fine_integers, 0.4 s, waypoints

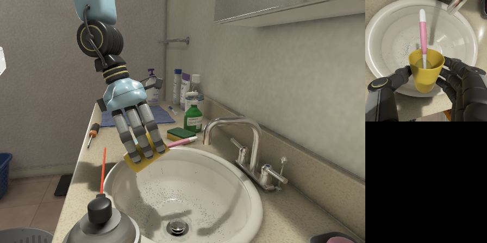R 470 -386 84, 25 -34 -90, -36 -90 24, 61, tips 0 -45 176, 30 41 178, 0 40 178, -30 36 178. Camera 250 -875 323, 53 79 -30, 84 -55 4
46983,-38615,8379,27636,-4699,4533,6127,0,-4460,17597,3034,4122,17794,0,3997,17814,-3034,3646,17801

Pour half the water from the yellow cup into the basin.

46890,-38420,8925,26677,-5127,8183,4667,0,-3280,17413,3034,3577,17766,0,3372,17721,-3034,3130,17658
